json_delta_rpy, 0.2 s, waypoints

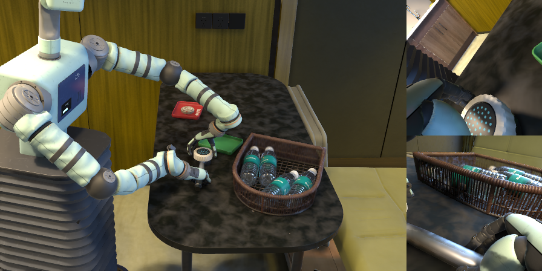R 488 144 17, -9 57 -82, 99 16 0, 19, tips 12 24 104, 17 56 105, 4 56 105. L 467 290 45, 0 0 -100, 100 1 0, 81, tips 13 9 104, 18 -88 105, 3 -86 105. Base. Camera 837 -1365 1041, -19 86 -48, 97 23 3

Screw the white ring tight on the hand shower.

{"right": {"position": {"x": 0.0, "y": 0.0, "z": -1.9}, "rotation": {"roll": 0.0, "pitch": 0.4, "yaw": 0.7}, "grip": 0.06, "thumb": {"thumb_x": 1.2, "thumb_y": 20.1, "thumb_z": -7.0}, "index": {"index_x": 0.2, "index_y": -11.3, "index_z": -3.4}, "middle": {"middle_x": 0.0, "middle_y": -6.2, "middle_z": -2.3}}, "left": {"position": {"x": 1.9, "y": 1.9, "z": 18.1}, "rotation": {"roll": 0.0, "pitch": 0.1, "yaw": 7.0}, "thumb": {"thumb_x": -0.2, "thumb_y": 1.5, "thumb_z": 0.0}, "index": {"index_x": -0.7, "index_y": -1.5, "index_z": -0.9}, "middle": {"middle_x": 0.0, "middle_y": -4.1, "middle_z": -0.1}}, "base": {"forward": 0.3, "left": 0.4, "turn_left": 0.0}}
